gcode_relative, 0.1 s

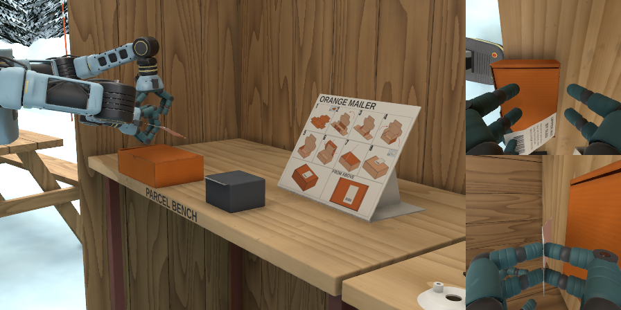R 531 126 1022, 93 24 -27, -26 -7 -96, 0, tips 19 -6 108, 19 6 108, -19 6 108, -19 -6 107. L 540 248 1040, 7 1 -100, 97 25 7, 57, tips 19 36 119, 19 -37 119, -19 -37 119, -19 37 119. Base. Camera 126 -1557 1289, 35 91 -20, 93 -36 0

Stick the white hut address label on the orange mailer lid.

T1 G91 G1 X-0.6 Y-0.4 Z0.4 A0.0 B0.0 C0.0 S0.6
